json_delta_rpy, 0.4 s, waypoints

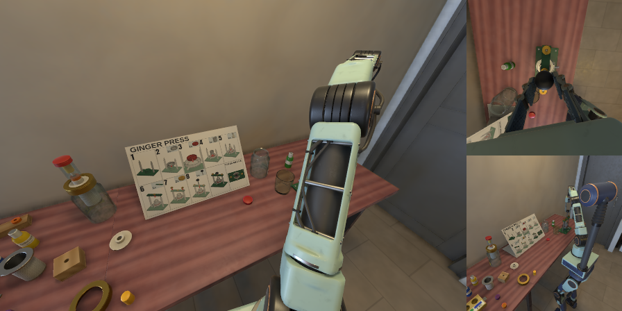R 481 -435 1216, 5 -10 -99, -87 -49 1, 42. Base. Camera 4 114 1574, 78 -19 -60, -24 -97 0

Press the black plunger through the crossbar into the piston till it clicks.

{"arm": {"position": {"x": -0.2, "y": -0.5, "z": -8.3}, "grip": 0.23}}
